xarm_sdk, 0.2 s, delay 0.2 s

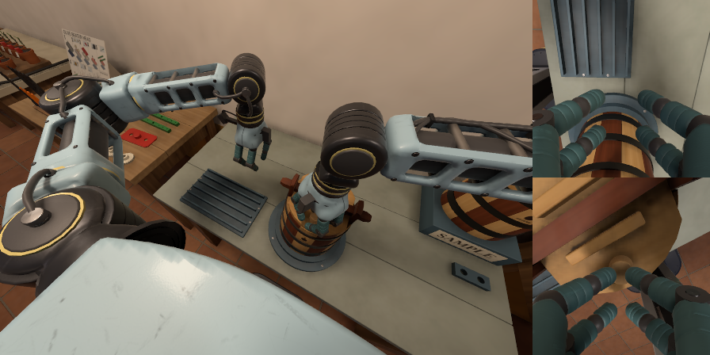R 298 19 267, -1 0 -100, -50 -86 0, 7, tips 19 -12 131, 19 11 131, -19 12 131, -19 -12 131. L 392 222 250, 0 0 -100, 100 -1 0, 27, tips 18 22 131, 19 -22 131, -19 -22 131, -19 22 131. Base. Head 28 55. Camera 117 35 634, 50 27 -82, 47 -88 0
right.set_servo_cartesian([297.8, 18.8, 266.5, 179.8, 0.3, -30.2])
right.set_gripper_position(52)
right.move_thumb(18.6, -11.7, 130.6)
right.move_index(18.6, 11.2, 130.8)
right.move_middle(-18.6, 11.7, 131.0)
right.move_ring(-18.6, -11.7, 130.8)
left.set_servo_cartesian([392.1, 222.1, 249.7, 179.9, -0.3, 89.6])
left.set_gripper_position(206)
left.move_thumb(18.3, 21.6, 131.0)
left.move_index(18.6, -21.7, 131.0)
left.move_middle(-18.6, -22.0, 130.7)
left.move_ring(-18.6, 21.6, 130.6)
base.move(0.0, 0.0, 0.0)
head.move(28.1, 55.0)

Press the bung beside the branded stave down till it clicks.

right.set_servo_cartesian([296.7, 18.5, 258.7, 179.9, 0.3, -30.2])
right.set_gripper_position(54)
right.move_thumb(18.6, -12.0, 130.7)
right.move_index(18.6, 11.7, 131.0)
right.move_middle(-18.6, 11.1, 131.4)
right.move_ring(-18.6, -11.6, 131.1)
left.set_servo_cartesian([391.8, 221.9, 249.8, 179.9, -0.3, 89.6])
left.set_gripper_position(203)
left.move_thumb(18.3, 21.1, 130.5)
left.move_index(18.6, -21.1, 130.9)
left.move_middle(-18.6, -22.1, 130.6)
left.move_ring(-18.6, 21.4, 130.5)
